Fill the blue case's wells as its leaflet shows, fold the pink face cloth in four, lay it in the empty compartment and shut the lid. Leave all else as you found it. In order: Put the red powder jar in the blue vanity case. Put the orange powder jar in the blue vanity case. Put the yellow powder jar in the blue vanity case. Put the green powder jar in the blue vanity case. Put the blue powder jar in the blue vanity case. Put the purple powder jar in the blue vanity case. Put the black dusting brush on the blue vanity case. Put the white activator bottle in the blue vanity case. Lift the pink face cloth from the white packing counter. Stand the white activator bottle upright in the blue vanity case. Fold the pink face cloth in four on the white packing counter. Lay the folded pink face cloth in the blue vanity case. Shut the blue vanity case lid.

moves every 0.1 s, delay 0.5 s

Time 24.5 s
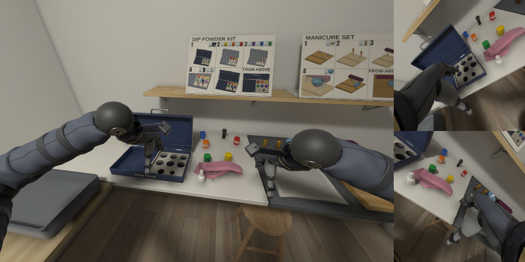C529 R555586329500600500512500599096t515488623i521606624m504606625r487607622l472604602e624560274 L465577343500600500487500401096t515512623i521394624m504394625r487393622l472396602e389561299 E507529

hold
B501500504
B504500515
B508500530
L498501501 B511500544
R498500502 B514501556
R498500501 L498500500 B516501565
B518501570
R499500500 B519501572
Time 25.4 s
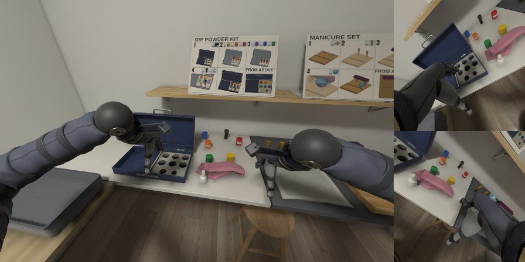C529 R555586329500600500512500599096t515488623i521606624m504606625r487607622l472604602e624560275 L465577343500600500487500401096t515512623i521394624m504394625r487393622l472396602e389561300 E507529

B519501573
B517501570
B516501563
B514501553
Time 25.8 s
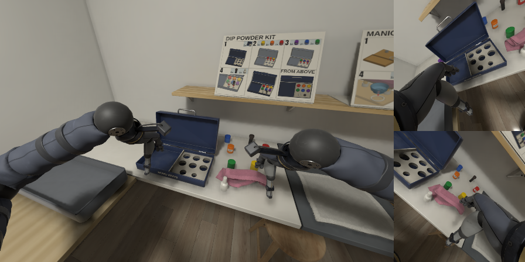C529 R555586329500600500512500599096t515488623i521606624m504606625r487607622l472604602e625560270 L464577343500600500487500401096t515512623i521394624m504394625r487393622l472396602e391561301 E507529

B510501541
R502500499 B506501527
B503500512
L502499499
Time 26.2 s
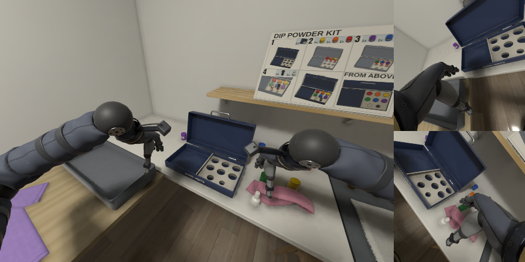C529 R555586329500600500512500599096t515488623i521606624m504606625r487607622l472604602e624560275 L464577343500600500487500401096t515512623i521394624m504394625r487393622l472396602e389561299 E507529

hold
R501500500
hold
hold
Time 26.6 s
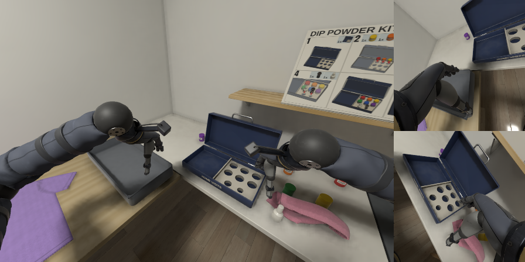C529 R555586329500600500512500599096t515488623i521606624m504606625r487607622l472604602e624560274 L464577343500600500487500401096t515512623i521394624m504394625r487393622l472396602e389561299 E507529

hold
E499500
E486502
E458507
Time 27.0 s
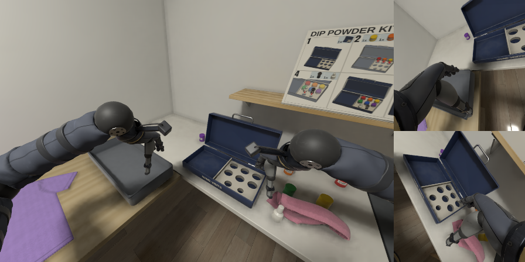C529 R555586329500600500512500599096t515488623i521606624m504606625r487607622l472604602e624560274 L465577343500600500487500401096t515512623i521394624m504394625r487393622l472396602e389561299 E507529

E426512
E403516
E399517
E417514
E449509
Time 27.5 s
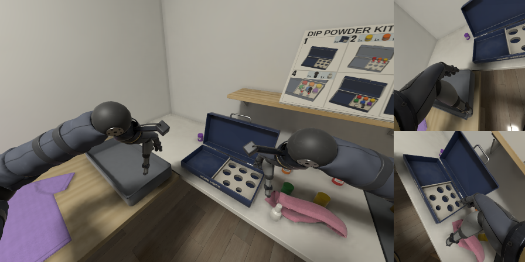C529 R552586331500600500510500600096t515488623i521606624m504606625r487607622l472604602e623560278 L461577342500600500490500400096t515512623i521394624m504394625r487393622l472396602e387561296 E506529

hold
hold
hold
hold
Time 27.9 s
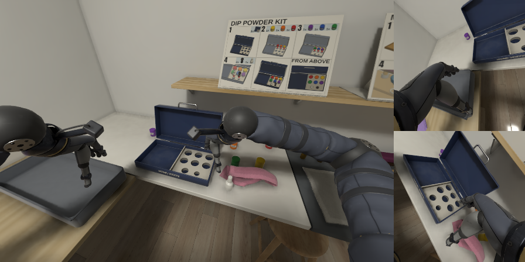C533 R505584343500600500467500594096t515488623i521606624m504606625r487607622l472604602e591559324 L417576315500600500533500406096t515512623i521394624m504394625r487393622l472396602e369559242 E481533

hold
hold
hold
Rr500497501
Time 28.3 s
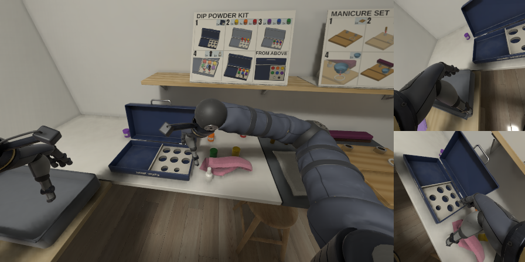C534 R495584343500600500459500591096t515488623i521606624m504606625r487607622l472604602e582558332 L410575308500600500541500409096t515512623i521394624m504394625r487393622l472396602e368559231 E476534

Ri501500500m501500500r500476499l501488505
Ri502500500m502500500r501442481l504457504
Ri502500500r502441455l507438480
Rr502465451l505452456
Rr501491469l502480458
Rl501498479
hold
R502500502t500501500m500499500r501500498l501500498
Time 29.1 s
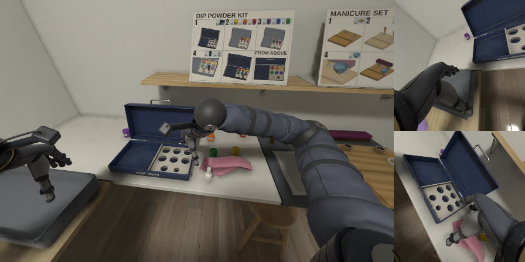C534 R495584343500600500459500591096t515488623i522605624m505606625r487575619l473586609e582558332 L410575308500600500541500409096t515512623i521394624m504394625r487393622l472396602e368559231 E476534

R506500508501500500500r501500498
R513502516502499500500i500497501r500500497l500501497
R522505526502498500500t500502501i500498501m500498500
R530507535503498500500t500504501i500497501m501500500
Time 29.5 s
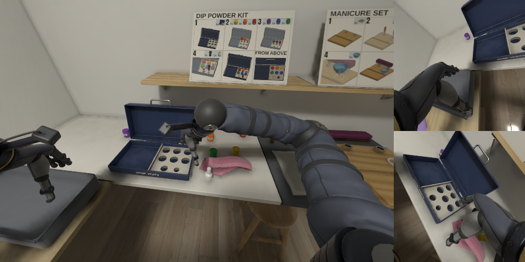C534 R495584343500600500459500591096t515488623i523606624m506606625r489540570l478538563e582558332 L410575308500600500541500409096t515512623i521394624m504394625r487393622l472396602e368559231 E476534

R534509538503498500500t500503501m500496500
R534509538503497500500t500504501i500496500m500495500
R535509538502497500500t500509502m500496501r500501499
R536510537502497501500t500501500i501503499m500499500
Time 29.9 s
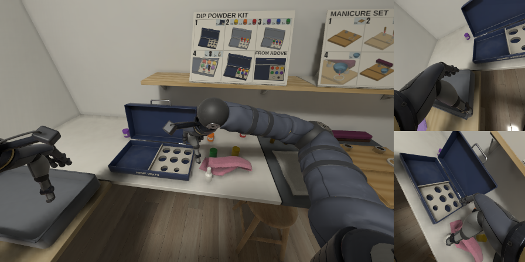C534 R499584348500600502458499591096t515489623i523604625m506605625r490540567l479539560e589560329 L410575308500600500541500409096t515512623i521394624m504394625r487393622l472396602e369559231 E476534

R537510536503496502500t500501500i501502499m500497500
R537511535504496502500t500501499i501502498m500496499
R538511533506496503500i500501499m500495500e520497480
R538511532508496505500t500503499i500497498m500495500e521495478
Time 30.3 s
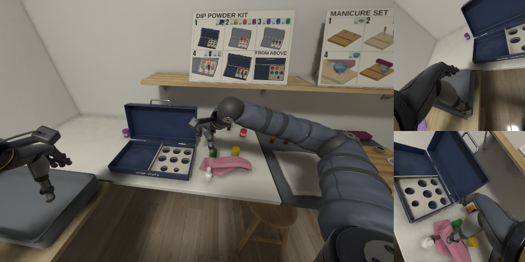C534 R513588365500600505455495589091t515493625i523599627m506601625r490540567l479539559e601562320 L410575308500600500541500409096t515512623i521394624m504394625r487393622l472396602e368559231 E476534

R537511530510497507500t500504500i500497498m500495500
R536511529511497507500t500505500i500502499m500495500
R536512529511496507500t500508501i500504500m500496500
R536512529510496507500t500501500i500502499m500499500
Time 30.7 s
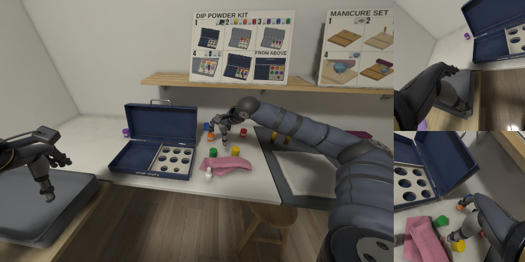C534 R529593380497600510450490586084t515498625i524595627m506597625r490540566l479539559e611562312 L410575308500600500541500409096t515512623i521394624m504394625r487393622l472396602e368559231 E476534

R536511529509496507500t500503500i500491499m500496500
R535509530507497505500i500491499m500495500
R534505532502498501500t500503500i500496500m500495500
R530502533497498498500t500503500i500495500m500495500
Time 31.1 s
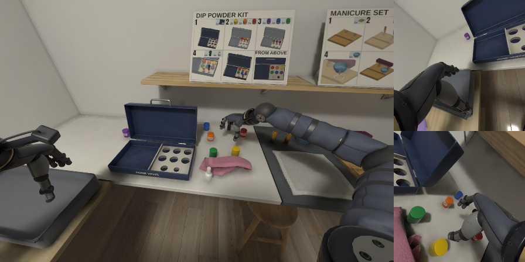C534 R544597394487596523447473580076t515503624i524596626m506591625r490540566l479539559e618561304 L410575308500600500541500409096t515512623i521394624m504394625r487393622l472396602e368559231 E476534

R526499533492498495500t500503500i500494500m500496500
R521500528491498494500t500503500i500495500m500497500
R513505518494499496500t500504500i500496500
R507509509497500497500t500503500i500498500m500498500
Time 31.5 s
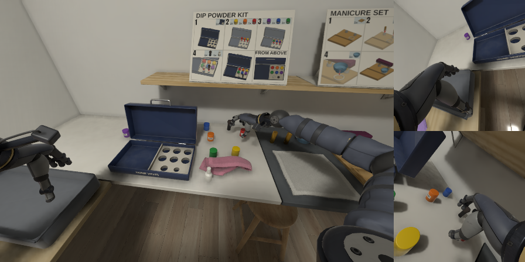C534 R560601408478592533446461574066t515506625i523588625m506586625r490540566l479539559e617563304 L410575308500600500541500409096t515512623i521394624m504394625r487393622l472396602e368559231 E476534

R504505503t500513499i500493500m500493499r500500498l500500499
Rt500500499i500499500m500499500r500500501l501500500
Rt500498500i500501500m500502500r500500501l500500501
Rl500500501
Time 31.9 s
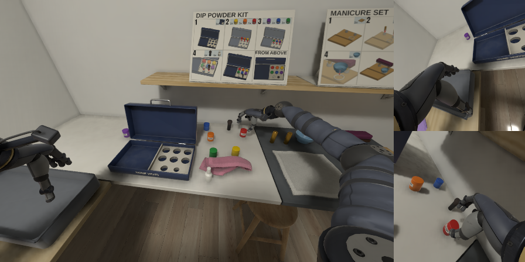C534 R569602419482596523442471576058t515509625i523583625m506582625r490540566l479539559e609566313 L410575308500600500541500409096t515512623i521394624m504394625r487393622l472396602e368559231 E476534

R500502500t500499500m500501500
R500507500
R500512500t500503500i500499500
R500516500t500501500m500499500
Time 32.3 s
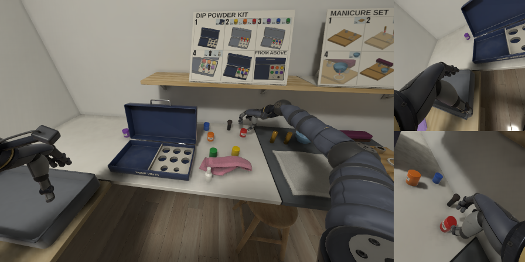C534 R571604421484597521441474577048t515516624i523578625m506578625r490540566l479539559e606566316 L410575308500600500541500409096t515512623i521394624m504394625r487393622l472396602e368559231 E476534

R500517500t500502500
R500515500t499500500m500499500
R500511500t499500500i500499500
R500505500t500500501
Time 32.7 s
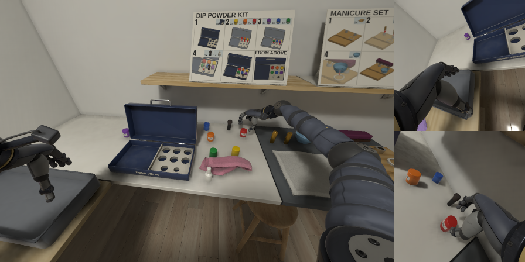C534 R571606421484597521441474577052t515513624i523580625m506580625r490540566l479539560e605567316 L410575308500600500541500409096t515512623i521394624m504394625r487393622l472396602e368559231 E476534

Rt501500500
hold
Rt500505500i500495500m500495500
hold
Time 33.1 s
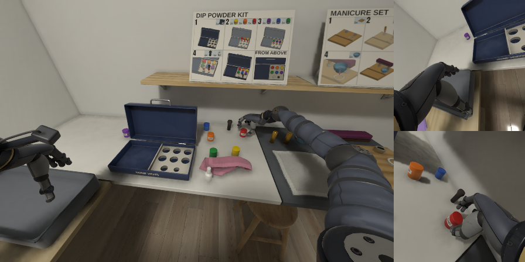C534 R572613421484597521441474577050t515515624i523579625m506579625r490540566l479539560e605570316 L410575308500600500541500409096t515512623i521394624m504394625r487393622l472396602e368559231 E476534

Rt500505500i500495500m500495500
Rt500505500i500495500m500495500
Ri500495500m500495500
Rt500504500i500495500m500495500
R500500500t500499500i500501500m500498500
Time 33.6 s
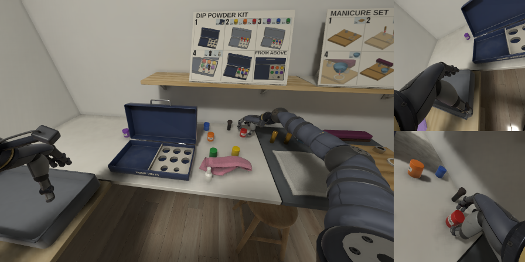C534 R572614421484597521441474577044t515517625i523576625m506576625r490540566l479539560e605570316 L410575308500600500541500409096t515512623i521394624m504394625r487393622l472396602e368559231 E476534

Rt500506498i500498499r500500499l500500499
Rt501512498i500495499m500497499r500500497l501500497
Rt501517497i499492499m500494498
R499497499t501515497r500500497l501501497
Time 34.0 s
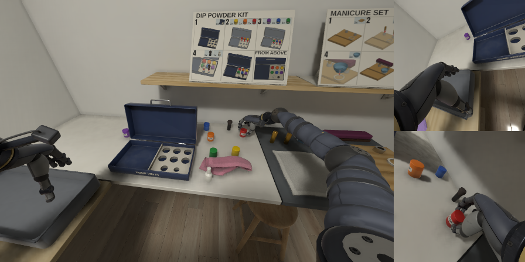C534 R572614422484597521441474577035t515521625i524571626m506571625r490540566l479539560e605570316 L410575308500600500541500409096t515512623i521394624m504394625r487393622l472396602e368559231 E476534

R498488498t501515497i499491498m500493498r500500497l501500497
R493480494r500500497l500500498e507488496
R482478483500499500500r500500497l500500498
R471480473
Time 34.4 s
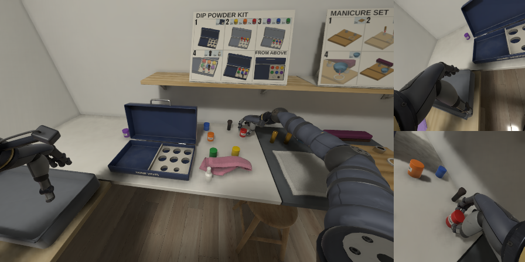C534 R572614422484597521441474577033t515523624i524571626m506570625r490540564l479539557e605570316 L410575308500600500541500409096t515512623i521394624m504394625r487393622l472396602e368559231 E476534

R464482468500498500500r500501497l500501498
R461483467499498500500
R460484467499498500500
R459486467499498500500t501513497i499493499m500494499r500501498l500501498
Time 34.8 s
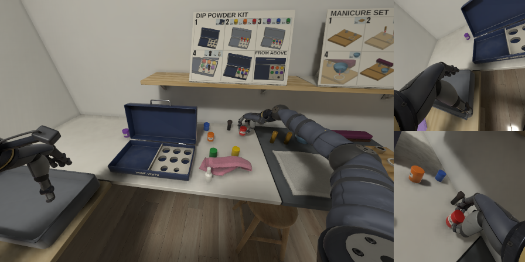C534 R568608418484597520441474576032t515523625i524570625m506570625r490540560l479539554e608566314 L410575308500600500541500409096t515512623i521394624m504394625r487393622l472396602e368559231 E476534

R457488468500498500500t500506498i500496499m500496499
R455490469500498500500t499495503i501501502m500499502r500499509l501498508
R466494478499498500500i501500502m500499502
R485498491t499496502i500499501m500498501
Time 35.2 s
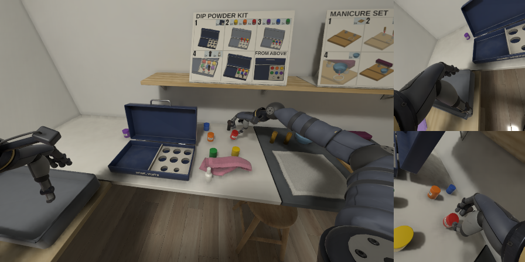C534 R554601406484597520439475575018t516532623i523565624m506565624r490541558l479540553e613563309 L410576308500600500541500409096t515512623i521394624m504394625r487393622l472396602e368559231 E476534

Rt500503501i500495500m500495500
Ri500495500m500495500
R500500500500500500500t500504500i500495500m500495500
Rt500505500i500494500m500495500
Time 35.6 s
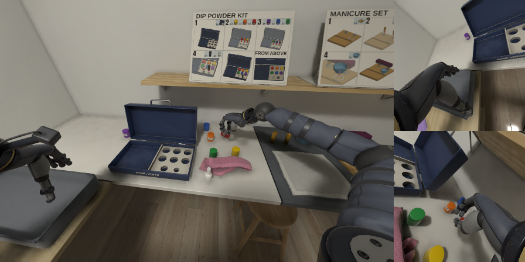C534 R534596392484597519437475573013t515534624i524562625m506562625r490540564l479539558e614562309 L410575308500600500541500409096t515512623i521394624m504394625r487393622l472396602e369559231 E476534

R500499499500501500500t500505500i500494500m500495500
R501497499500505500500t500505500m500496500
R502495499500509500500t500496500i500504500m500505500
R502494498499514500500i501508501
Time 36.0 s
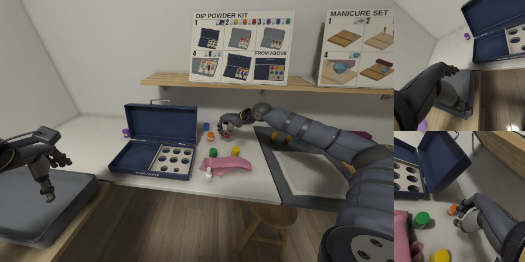C534 R534596391484597519436475573004t515537625i524557626m506556625r490540566l479539560e613562309 L410575308500600500541500409096t515512623i521394624m504394625r487393622l472396602e368559231 E476534

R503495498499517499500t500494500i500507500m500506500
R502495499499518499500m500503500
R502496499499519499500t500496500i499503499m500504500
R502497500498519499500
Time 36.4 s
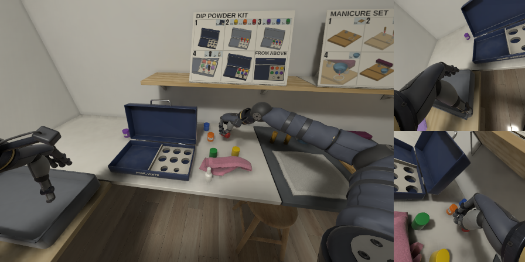C534 R534595391485597520440476576000t515541625i524552626m506552626r490540566l479539560e614562309 L410575308500600500541500409096t515512623i521394624m504394625r487393622l472396602e368559231 E476534

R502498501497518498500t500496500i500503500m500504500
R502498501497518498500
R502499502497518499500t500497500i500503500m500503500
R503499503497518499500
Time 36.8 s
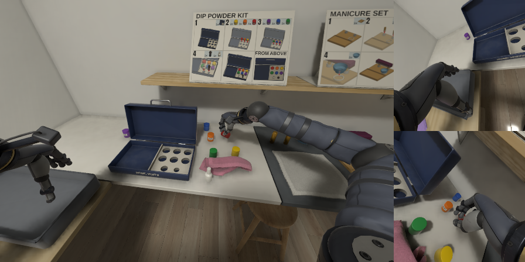C534 R535593390492597521464477591010t515534625i524560626m506559625r490540566l479539560e612562310 L410575308500600500541500409096t515512623i521394624m504394625r487393622l472396602e368559231 E476534

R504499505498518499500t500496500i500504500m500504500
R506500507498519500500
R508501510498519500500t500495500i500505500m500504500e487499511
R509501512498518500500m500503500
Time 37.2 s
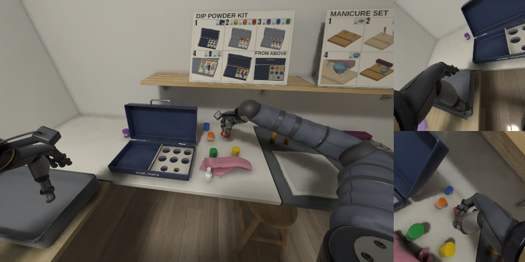C534 R537592391499598518490482598018t515530625i524563626m506563625r490540566l479539560e607563315 L410575308500600500541500409096t515512623i521394624m504394625r487393622l472396602e368559231 E476534

R511501514499518500500t500495500i500505500m500505500
R513502516500518501500
R512504519500518501500t500495500i500505500m500505500
R509506522500517501500
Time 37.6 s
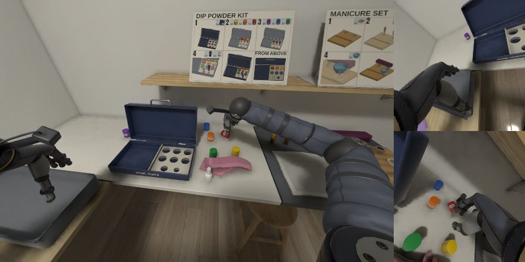C534 R539592393503599515514485598025t515527625i524567626m506567625r490540566l479539560e603564319 L410575308500600500541500409096t515512623i521394624m504394625r487393622l472396602e368559231 E476534

R505510524500517500500t500495500i500505500m500505500
R501514526499516500500
R498516528499515501500t500495500i500505500m500505500
R496518530500514501500i500503500
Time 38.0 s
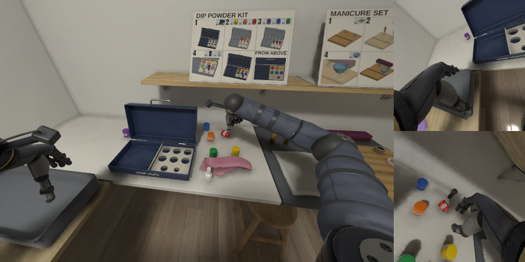C534 R545593401506599512543487589037t515521625i524573626m506573625r490540566l479539560e595564325 L410575308500600500541500409096t515512623i521394624m504394625r487393622l472396602e368559231 E476534

R495518527500512500500t501496500i500503500m500503500
R496516520500509500500
R498512512500505500500
R499506505501502500500
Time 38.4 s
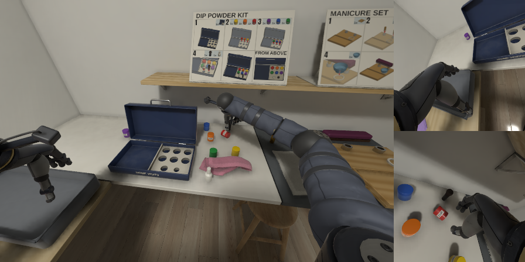C534 R546599412507599508564489576047t514516625i524578626m506578625r490540566l479539560e582566331 L410575308500600500541500409096t515512623i521394624m504394625r487393622l472396602e368559231 E476534

hold
R500499499
hold
hold
